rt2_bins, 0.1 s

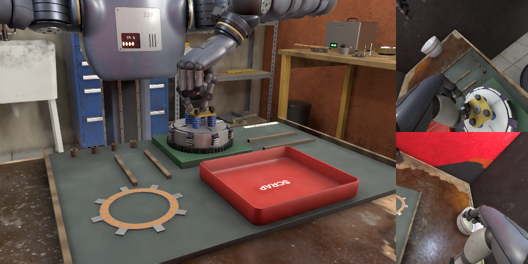R 461 -345 297, 0 0 -100, 92 -39 0, 96, tips 15 -12 123, 21 106 124, 4 106 125, -13 107 122, -28 104 102. L 466 24 113, 0 1 -100, -3 100 1, 6, tips 15 -32 124, 15 -62 126, 6 -43 74, -10 -40 66, -21 -39 59. Camera 1061 -232 268, -87 38 -31, 40 92 2

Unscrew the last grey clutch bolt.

0 128 128 128 128 128 128 0 128 128 128 128 128 128 128 128 128 128 128 128 128 128 128 128 129 128 129 128 88 239 128 128 128 128 128 128 128 128 128 128 128 128 128 128 128
